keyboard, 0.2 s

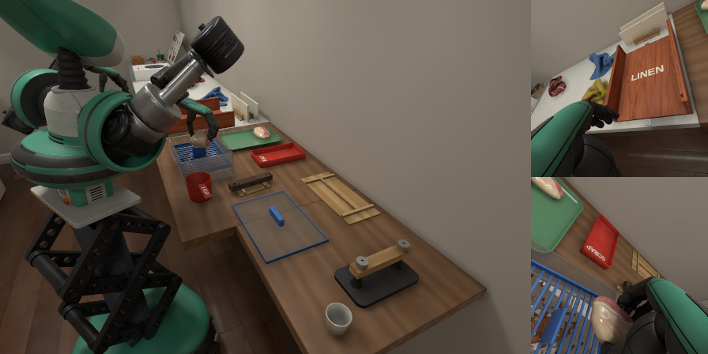R -215 412 926, 4 97 -25, 99 1 16, 41, tips 16 16 124, 21 72 125, 4 73 125, -13 70 122, -28 68 109. L -649 358 1244, 0 100 0, -58 0 -81, 96, tips 15 12 123, 21 -106 124, 4 -106 125, -13 -107 122, -28 -104 102. Base. Camera 560, 0 53 85, 100 0 0

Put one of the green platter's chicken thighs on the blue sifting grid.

R> d1 f7 x15
